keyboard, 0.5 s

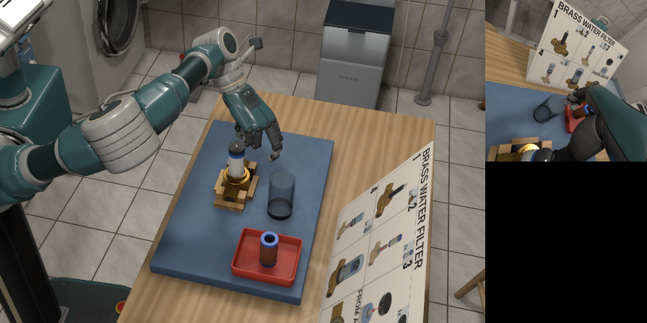R 43 861 922, -1 100 0, 74 0 -68, 79, tips 15 -1 124, 24 94 125, 7 93 125, -10 40 66, -21 40 59. Camera 1061, 1 70 71, 100 -1 0

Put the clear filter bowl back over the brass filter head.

> d46 f22 s36 q44 x1
